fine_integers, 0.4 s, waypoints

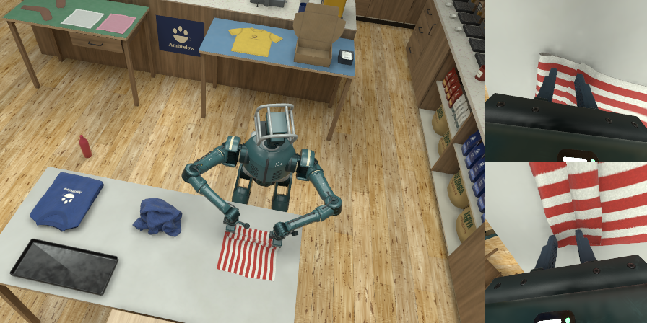R 413 -127 833, -25 0 -97, 97 -1 -25, 32. L 445 121 835, -25 -1 -97, 97 1 -25, 32. Base. Camera 1494 -4 2618, -66 -6 -75, -18 98 7
41339,-12666,83343,-20936,-20803,2649,3175,44547,12068,83484,-20732,-21037,2723,3156,0,0,0

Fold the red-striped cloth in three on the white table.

41400,-12643,82172,-20936,-20803,2646,3175,44581,12012,82469,-20738,-21038,2721,3156,-3,0,0
